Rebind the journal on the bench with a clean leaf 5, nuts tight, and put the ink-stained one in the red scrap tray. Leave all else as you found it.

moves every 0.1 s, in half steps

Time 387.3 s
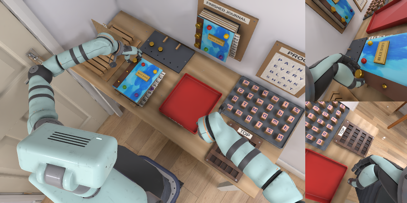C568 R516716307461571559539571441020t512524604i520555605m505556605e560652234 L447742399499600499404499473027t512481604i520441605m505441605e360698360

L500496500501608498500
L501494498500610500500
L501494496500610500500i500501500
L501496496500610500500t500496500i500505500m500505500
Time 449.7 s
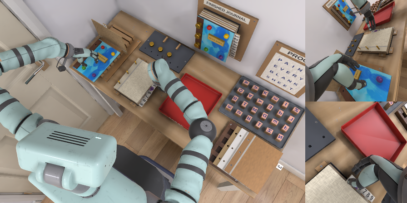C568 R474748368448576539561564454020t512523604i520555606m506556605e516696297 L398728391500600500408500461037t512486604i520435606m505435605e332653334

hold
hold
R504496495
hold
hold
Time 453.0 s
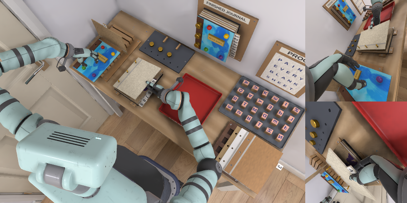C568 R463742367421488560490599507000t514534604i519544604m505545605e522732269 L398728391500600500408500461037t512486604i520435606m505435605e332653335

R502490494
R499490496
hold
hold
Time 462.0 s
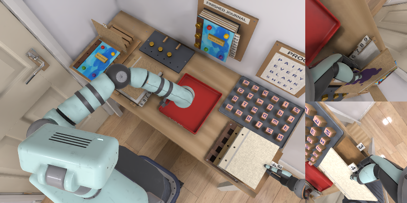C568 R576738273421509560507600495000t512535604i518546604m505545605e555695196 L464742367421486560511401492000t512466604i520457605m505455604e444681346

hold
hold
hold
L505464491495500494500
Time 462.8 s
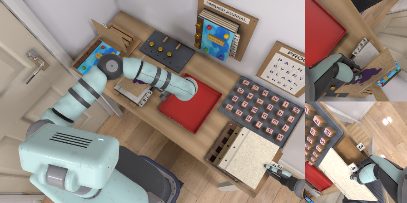C568 R576737273421509560507600495000t512535604i518546604m505545605e555695196 L469729364421508561494400505000t512466604i520457605m505455605e440670349

L526464491478498470500
L528466492478498470500
L528470490477500472500
L527470488477500472500
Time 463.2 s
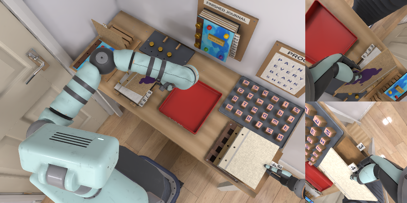C568 R576738273421509560507600495000t512535604i518546604m505545605e555695196 L476723362426536556472407522000t512466604i520457605m505455605e435666353

L528468484478498470500
L528468484478498470500
L531470482478500470500
L531470480478500470500e489514509
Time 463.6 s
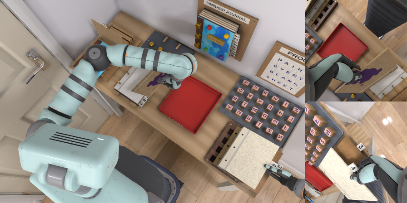C568 R576738273421509560507600495000t512535604i518546604m505545605e555695196 L484717357437561548451421537000t511466604i520457605m505455605e431666356

L531472480480498471500
Rm498478485 L531474480479498473500
L531478480477500472500
L531482482478500470500
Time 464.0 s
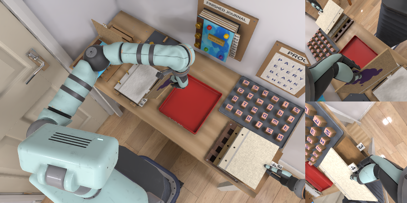C568 R576738273421509560507600495000t512535604i518546604m505545605e555695196 L493713353452580535435441548000t511466604i520457605m505455605e428669358

L528484484478500470500t510461471i493522487m498519487
L528486486478500470500
L529490486478500470500
L529490486478500470500
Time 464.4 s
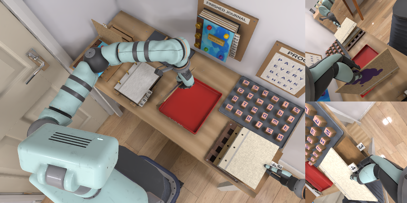C568 R576737273421509560507600495000t512535604i518546604m505545605e555695196 L501711349472594520424466556000t512466604i520457605m505455605e426675360

L527492488478500470500
L527494488478498470500
L528494486478498470500
L528496484478496470500
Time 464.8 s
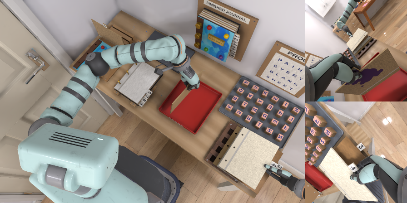C568 R576738273421509560507600494000t512535604i518546604m505545605e555695196 L509710346494600504419493558000t512466604i520457605m505455605e423683361

L529502482480490471500
L527506479479488473500
L523508480481488475500
L512504487488492484500
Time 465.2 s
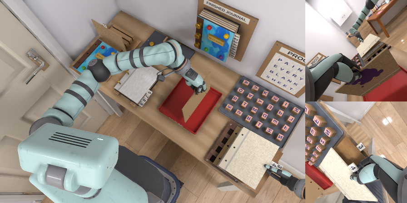C568 R576738273421509560507600494000t512535604i518546604m505545605e555695196 L515712342514599490415517550000t512465604i520457606m505455605e421694360

hold
hold
hold
L498504499492498491500
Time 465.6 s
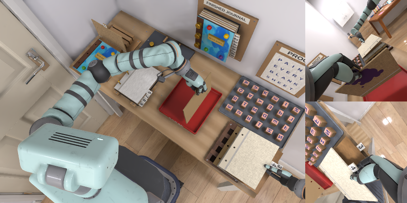C568 R576738273421509560507600495000t512535604i518546604m505545605e555695196 L516712342516598489415520549000t512465604i520457606m505455605e421695360

L498512499487498481500
L499524497486500477500
L501532496486500479500
Rt502536476 L504532493490500486500
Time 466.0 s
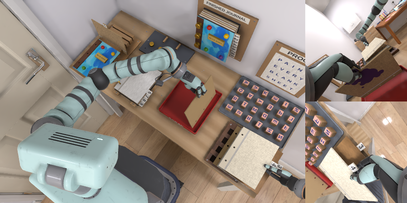C568 R576737273421509560507600494000t512535604i518546604m505545605e555695196 L517719341531593478419537546000t512465604i521457606m505455605e417707358

L504530493496500492500t507469482i495517491m499515491
L502516494t502488496i498506498m499506498
Lt500501500i500499500m501500500
Lt500501500m501499500
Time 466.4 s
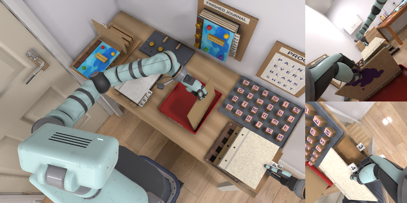C568 R576738273421509560507600495000t512535604i518546604m505545605e555695196 L518722340532592478420539546000t512467604i520455606m505454606e417711356

Lt500501499i500499499m501498499
Lt500501499i500498499m500498499
Lt500505500i500493500m500494500
Lt501512500i500487499m500489500
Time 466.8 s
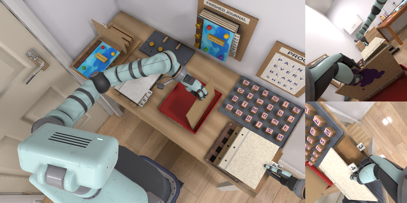C568 R576738273421509560507600495000t512535604i518546604m505545605e555695196 L518722340532592478420539546008t512471604i520450605m506449605e417711356

Lt501516501i500485500m500485501
Lt501517500i500483500m500483500
Lt500514500i500487500m500487500
Lt500509500
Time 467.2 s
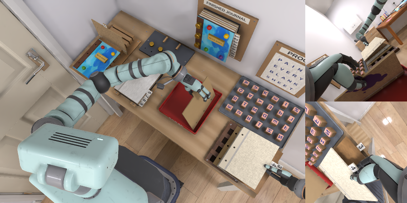C568 R576738273421509560507600495000t512535604i518546604m505545605e555695196 L518722340532592478420539546045t512489604i521432605m506431605e417711356

L496498499
hold
hold
hold
L494498498500502500500
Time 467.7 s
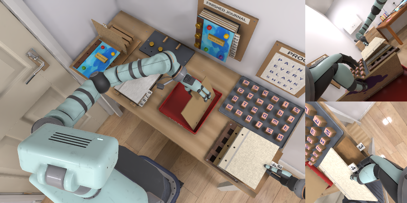C568 R576738273421509560507600495000t512535604i518546604m505545605e555695196 L518722340532592478420539546050t512492604i521430605m506429605e416711356

L481510494504508501500
L465522491507512504500
L459530496507512504500
L463534503506510502500
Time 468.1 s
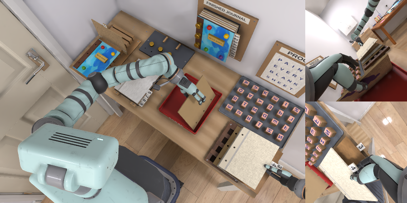C568 R576738273421509560507600495000t512535604i518546604m505545605e555695196 L512727339529593479423536553050t512492604i521430605m506429605e413713356

L465536510504506501500
R498496499 L469538513
L473540512
L477542514
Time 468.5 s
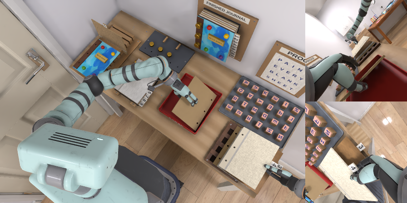C568 R576737273421509560507600494000t512535604i518546604m505545605e555695196 L506736341528594480424534555050t512492604i521430605m506429605e407718355

L480544510
L482546509
L484546512
L481540513
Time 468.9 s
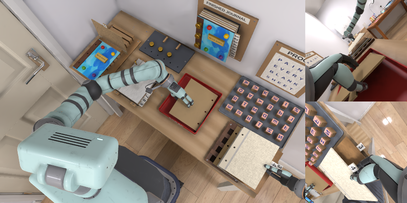C568 R576737273421509560507600495000t512535604i518546604m505545605e555695196 L502747344528594480424534555050t513492604i521430605m506429605e403723353

L480524510
L480508510
L482496511
Ri497482490m498478484 L482490511
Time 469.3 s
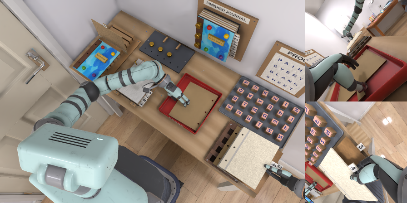C568 R576737273421509560507600495000t512535604i518546604m505545605e555695196 L498751347528594480424534555050t513492604i521430605m506429605e400724352

L482470509
L484454510
Ri496484491 L490466505
L496486501
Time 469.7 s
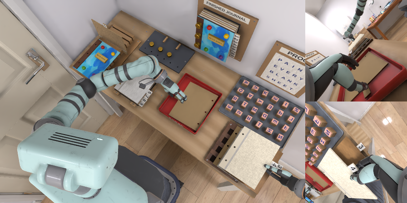C568 R576737273421509560507600495000t512535604i520545604m505545605e555695196 L496744349528594480424534555050t513492604i521430605m506429605e398721355

hold
Rt503536476i496486492
L496492505500498500500t500496500i499503500m500503500
L484470531501486504500t500490500i499509500m500508500
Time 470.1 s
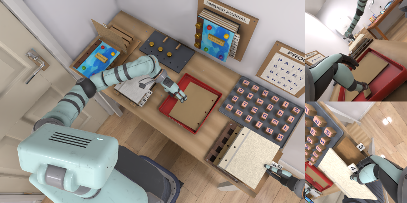C568 R576738273421509560507600495000t512535604i518546604m505545605e555695196 L496744349528594480424534555049t513492604i520430605m506430605e398721355

Ri497482490 L472448556502472507500t500495500i500502500m500502500
L466440569503466509500t501481497i499509499m499508498
L463440570503464509500t500498500i500503500m500504500
Ri496484491 L459444569501464509500t500498500i500504500m500505500
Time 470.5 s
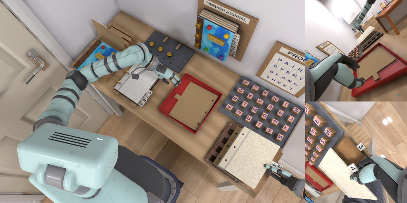C568 R576737273421509560507600495000t512535604i520545603m505545605e555695196 L489732364525596489411528535027t513478603i519439605m505438604e389712361

L456446568501466509500t500499500m500501500
Ri496485492m498477483 L453450569503466509500t502481495i499509499m500508498
Ri496487494 L450452566503466509500t500501500i500501500m500501500
L446456565503464509500t500495499i500503499m500504499
